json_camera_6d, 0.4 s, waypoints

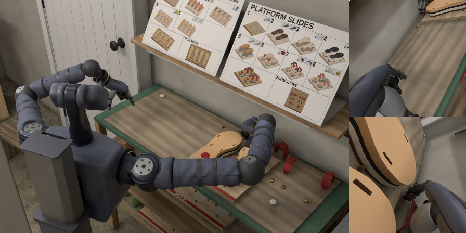R 335 92 1823, 36 52 77, -66 -43 61, 86, tips 15 -7 124, 24 94 125, 6 93 125, -10 40 66, -21 39 59. L -234 -50 1881, 1 81 59, -96 19 -23, 63, tips 15 6 124, 15 -100 125, 6 -43 74, -10 -41 66, -22 -39 60. Base. Camera 1991, -1 -81 -59
{"right": {"position": [0.335, 0.092, 1.823], "rotation": [-0.653, 0.733, -0.191, -0.664, -0.433, 0.609], "gripper": 0.086, "thumb": [0.015, -0.007, 0.124], "index": [0.024, 0.094, 0.125], "middle": [0.006, 0.093, 0.125], "ring": [-0.010, 0.040, 0.066], "little": [-0.021, 0.039, 0.059]}, "left": {"position": [-0.234, -0.050, 1.881], "rotation": [0.295, 0.562, -0.773, -0.955, 0.185, -0.230], "gripper": 0.063, "thumb": [0.015, 0.006, 0.124], "index": [0.015, -0.100, 0.125], "middle": [0.006, -0.043, 0.074], "ring": [-0.010, -0.041, 0.066], "little": [-0.022, -0.039, 0.060]}, "base": [0.000, 0.000, 0.000]}

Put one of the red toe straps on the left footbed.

{"right": {"position": [0.335, 0.092, 1.823], "rotation": [-0.653, 0.733, -0.191, -0.664, -0.433, 0.609], "gripper": 0.068, "thumb": [0.016, 0.008, 0.127], "index": [0.023, 0.087, 0.126], "middle": [0.006, 0.089, 0.125], "ring": [-0.010, 0.040, 0.063], "little": [-0.021, 0.039, 0.056]}, "left": {"position": [-0.234, -0.050, 1.881], "rotation": [0.295, 0.562, -0.773, -0.955, 0.185, -0.230], "gripper": 0.063, "thumb": [0.015, 0.007, 0.124], "index": [0.015, -0.100, 0.126], "middle": [0.006, -0.044, 0.074], "ring": [-0.010, -0.041, 0.066], "little": [-0.021, -0.039, 0.060]}, "base": [0.000, 0.000, 0.000]}
